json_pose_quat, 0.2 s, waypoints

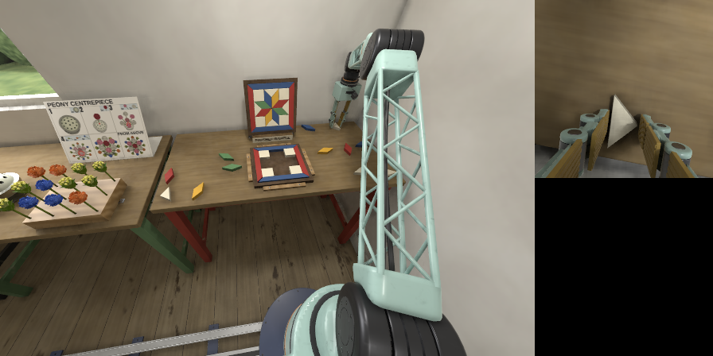R 1015 -374 37, 0 0 -100, -6 100 0, 44. Base. Camera 58 200 652, 66 -9 -75, -13 -99 0
{"arm": {"position": [1.015, -0.374, 0.037], "rotation": [0.000, 0.029, -1.000, 0.001], "gripper": 0.044}, "base": [0.000, 0.000, 0.000]}

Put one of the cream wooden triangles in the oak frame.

{"arm": {"gripper": 0.004}}
